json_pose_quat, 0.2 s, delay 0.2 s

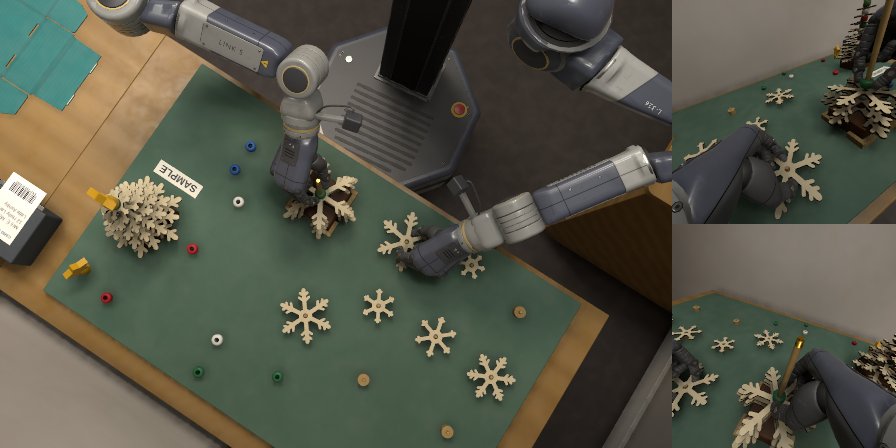R 429 -15 109, 9 41 -91, 99 -12 5, 9, tips 16 29 124, 16 60 126, 7 44 69, -10 41 61, -21 40 56. L 428 173 34, -8 -42 -91, -96 28 -4, 14, tips 15 -27 124, 15 -68 126, 6 -43 74, -10 -40 65, -21 -39 59. Base. Camera 582 96 1173, -11 -5 -99, -44 90 0
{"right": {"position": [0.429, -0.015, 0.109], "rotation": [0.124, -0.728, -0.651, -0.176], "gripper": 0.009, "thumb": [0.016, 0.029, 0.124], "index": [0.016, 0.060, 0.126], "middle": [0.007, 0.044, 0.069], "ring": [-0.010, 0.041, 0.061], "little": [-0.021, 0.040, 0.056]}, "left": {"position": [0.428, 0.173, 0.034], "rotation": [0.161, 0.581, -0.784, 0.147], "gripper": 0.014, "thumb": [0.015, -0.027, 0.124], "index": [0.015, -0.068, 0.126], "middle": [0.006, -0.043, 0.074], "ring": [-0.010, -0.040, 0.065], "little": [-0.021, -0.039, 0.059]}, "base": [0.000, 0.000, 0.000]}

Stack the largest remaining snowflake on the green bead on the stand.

{"right": {"position": [0.429, -0.015, 0.106], "rotation": [0.124, -0.728, -0.651, -0.175], "gripper": 0.012, "thumb": [0.016, 0.026, 0.125], "index": [0.016, 0.062, 0.126], "ring": [-0.010, 0.041, 0.060]}, "left": {"position": [0.428, 0.173, 0.032], "gripper": 0.000, "thumb": [0.015, -0.032, 0.124], "index": [0.016, -0.061, 0.124], "middle": [0.006, -0.043, 0.069], "ring": [-0.010, -0.040, 0.061], "little": [-0.020, -0.039, 0.056]}}
